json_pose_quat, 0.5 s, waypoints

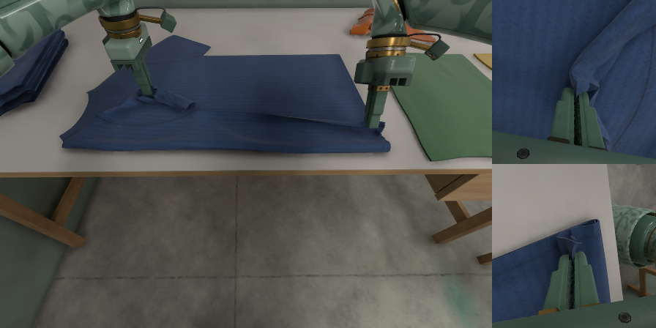R 579 -263 835, -53 0 -85, -85 -1 53, 4. L 688 232 840, -5 0 -100, -100 -1 5, 3. Base. Head 0 54. Camera 234 0 1165, 58 0 -81, 0 -100 0
{"right": {"position": [0.579, -0.263, 0.835], "rotation": [0.196, 0.683, -0.676, -0.196], "gripper": 0.004}, "left": {"position": [0.688, 0.232, 0.840], "rotation": [0.017, 0.710, -0.704, -0.017], "gripper": 0.003}, "base": [0.000, 0.000, 0.000], "head": [-0.001, 0.948]}

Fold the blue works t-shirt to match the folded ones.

{"right": {"position": [0.583, -0.263, 0.831]}, "left": {"position": [0.710, 0.232, 0.836], "rotation": [-0.028, 0.710, -0.703, 0.028], "gripper": 0.001}, "head": [-0.001, 0.950]}
